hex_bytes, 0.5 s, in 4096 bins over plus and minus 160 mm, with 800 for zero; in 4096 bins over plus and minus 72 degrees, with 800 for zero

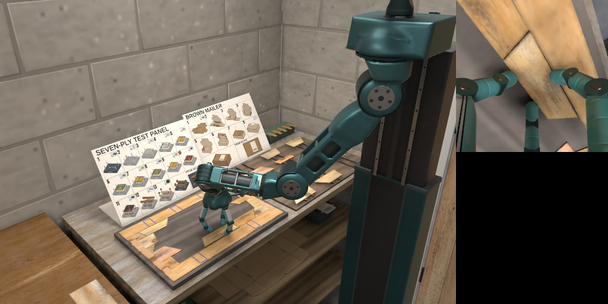R -54 830 1112, 4 100 -5, -32 -4 -95, 48, tips 0 -31 151, 30 17 153, -28 16 152. Base. Camera 867, -1 44 90, 100 3 0

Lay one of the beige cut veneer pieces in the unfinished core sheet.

8017FF80880080080094480077181289285D81478584A820800800800
